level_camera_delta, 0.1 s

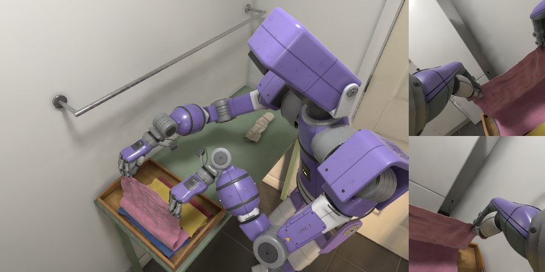R -285 771 640, -32 92 -23, -76 -40 -52, 0, tips 14 44 124, 22 51 126, 4 50 127, -13 47 122. L -112 770 496, -34 92 -21, 70 40 59, 0, tips 16 -42 126, 23 -52 126, 5 -48 126, -13 -47 122. Base. Camera 972, -1 68 74, 100 2 0

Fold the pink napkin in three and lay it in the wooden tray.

R496479496496502506501t502514494i498490496m501493497 L496480496496501506500t501480493i498512496m500505497 B500500500
